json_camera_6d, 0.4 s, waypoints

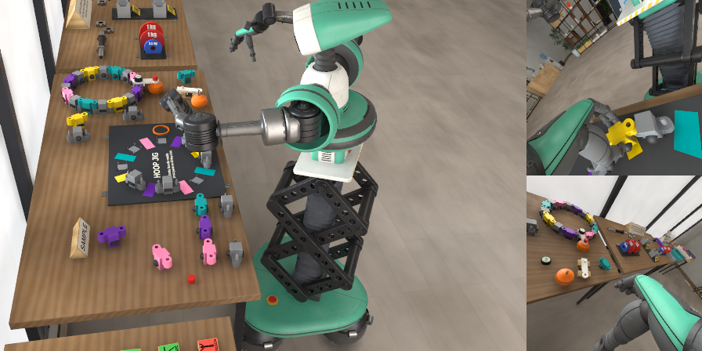R -83 -492 2177, -8 79 61, -77 -43 46, 96, tips 15 -12 123, 21 106 124, 4 106 125, -13 107 122, -28 104 102. L -228 -124 1962, -7 78 63, -83 30 -46, 30, tips 15 -24 124, 23 -69 125, 6 -69 125, -10 -43 56, -22 -42 51. Base. Camera 1187, 8 -78 -62
{"right": {"position": [-0.083, -0.492, 2.177], "rotation": [-0.628, 0.432, -0.648, -0.774, -0.432, 0.462], "gripper": 0.096, "thumb": [0.015, -0.012, 0.123], "index": [0.021, 0.106, 0.124], "middle": [0.004, 0.106, 0.125], "ring": [-0.013, 0.107, 0.122], "little": [-0.028, 0.104, 0.102]}, "left": {"position": [-0.228, -0.124, 1.962], "rotation": [0.547, 0.556, -0.626, -0.834, 0.298, -0.465], "gripper": 0.030, "thumb": [0.015, -0.024, 0.124], "index": [0.023, -0.069, 0.125], "middle": [0.006, -0.069, 0.125], "ring": [-0.010, -0.043, 0.056], "little": [-0.022, -0.042, 0.051]}, "base": [0.000, 0.000, 0.000]}

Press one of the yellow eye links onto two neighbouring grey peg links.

{"right": {"position": [-0.083, -0.492, 2.177], "rotation": [-0.628, 0.432, -0.647, -0.774, -0.432, 0.462], "gripper": 0.096, "thumb": [0.015, -0.012, 0.123], "index": [0.021, 0.106, 0.124], "middle": [0.004, 0.106, 0.125], "ring": [-0.013, 0.107, 0.122], "little": [-0.028, 0.104, 0.102]}, "left": {"position": [-0.223, -0.104, 1.967], "rotation": [0.547, 0.556, -0.626, -0.834, 0.298, -0.465], "gripper": 0.015, "thumb": [0.018, -0.058, 0.111], "index": [0.021, -0.051, 0.120], "middle": [0.005, -0.051, 0.118], "ring": [-0.011, -0.043, 0.056], "little": [-0.022, -0.042, 0.051]}, "base": [0.000, 0.000, 0.000]}
